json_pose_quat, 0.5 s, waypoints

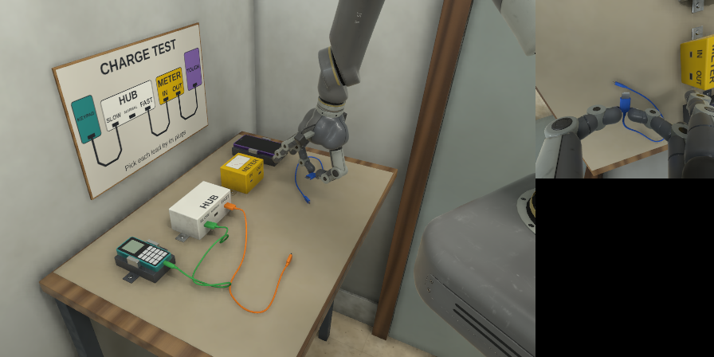R 605 -38 69, 15 4 -99, 96 22 15, 8, tips 0 -17 158, 30 104 172, 0 15 161, -30 103 172. Base. Camera -57 481 591, 73 -42 -54, -51 -86 0
{"arm": {"position": [0.605, -0.038, 0.069], "rotation": [0.044, 0.620, 0.781, 0.062], "gripper": 0.008, "thumb": [0.000, -0.017, 0.158], "index": [0.030, 0.104, 0.172], "middle": [0.000, 0.015, 0.161], "ring": [-0.030, 0.103, 0.172]}, "base": [0.000, 0.000, 0.000]}

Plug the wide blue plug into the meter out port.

{"arm": {"position": [0.630, -0.019, 0.065], "rotation": [0.079, 0.830, 0.549, 0.055], "gripper": 0.000, "thumb": [0.000, -0.002, 0.149], "index": [0.030, 0.100, 0.173], "middle": [0.000, -0.009, 0.145], "ring": [-0.030, 0.101, 0.174]}}
